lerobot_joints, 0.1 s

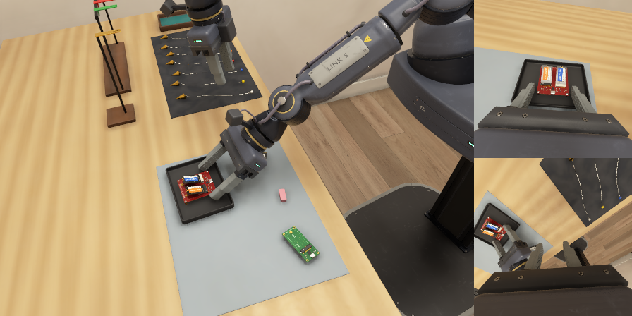R joints 29 45 33 70 -38 81 -123, 535 -318 161, -14 10 -98, -74 -67 4, 40. L joints -61 98 -52 62 -9 7 68, 649 -173 20, 78 -9 -61, -11 -99 0, 74. Torso joints 533. Camera 783 297 603, -26 -62 -73, -89 45 -6
{"right_j1.pos": 29.0, "right_j2.pos": 44.9, "right_j3.pos": 33.4, "right_j4.pos": 70.2, "right_j5.pos": -37.8, "right_j6.pos": 81.2, "right_j7.pos": -123.4, "right_grip.pos": 36, "left_j1.pos": -60.7, "left_j2.pos": 98.2, "left_j3.pos": -52.0, "left_j4.pos": 62.4, "left_j5.pos": -8.9, "left_j6.pos": 6.6, "left_j7.pos": 67.6, "left_grip.pos": 67, "t1.pos": 533.4}

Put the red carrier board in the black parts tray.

{"right_j1.pos": 29.0, "right_j2.pos": 44.9, "right_j3.pos": 33.4, "right_j4.pos": 70.3, "right_j5.pos": -37.8, "right_j6.pos": 81.2, "right_j7.pos": -123.4, "right_grip.pos": 36, "left_j1.pos": -60.8, "left_j2.pos": 97.9, "left_j3.pos": -51.9, "left_j4.pos": 62.6, "left_j5.pos": -9.0, "left_j6.pos": 6.7, "left_j7.pos": 67.4, "left_grip.pos": 67, "t1.pos": 533.5}
